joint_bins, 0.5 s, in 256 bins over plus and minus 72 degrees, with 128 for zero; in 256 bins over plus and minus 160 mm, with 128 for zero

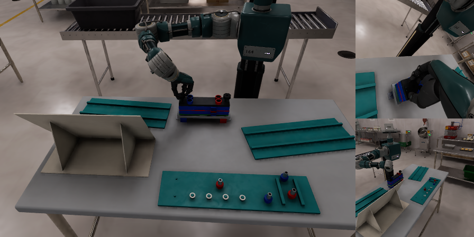R joints 78 71 -77 107 122 -106 -106, 363 -277 137, -1 -2 -100, -84 55 0, 23, tips 11 29 124, 25 67 125, 6 67 125, -9 40 61, -21 39 56. Torso joints 700. Base. Camera 1182 -18 751, -71 -24 -66, -29 96 -4

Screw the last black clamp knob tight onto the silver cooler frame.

119 159 133 147 126 186 196 18 130 136 123 127 125 127 128 124 126 128 129 125 127 129 126 128 128 128 128
